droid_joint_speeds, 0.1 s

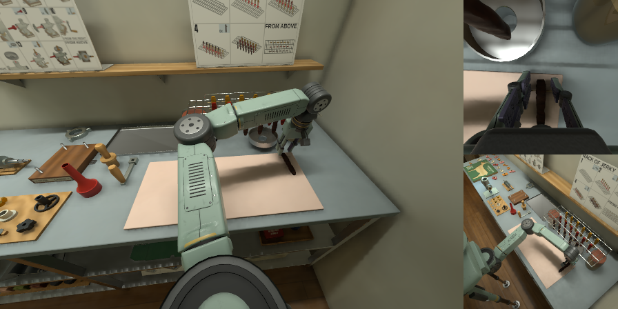R joints -13 101 81 94 91 99 98, 708 -289 47, 20 5 -98, 3 -100 -4, 38. Torso joints 562. Base. Head -6 43. Camera 238 -9 476, 73 -8 -68, -11 -99 0

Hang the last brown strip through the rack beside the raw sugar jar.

[-0.01, -0.04, 0.05, 0.02, 0.04, -0.05, 0.00, 0.69, 0.000, 0.000, 0.000, 0.00, 0.00, 0.00]
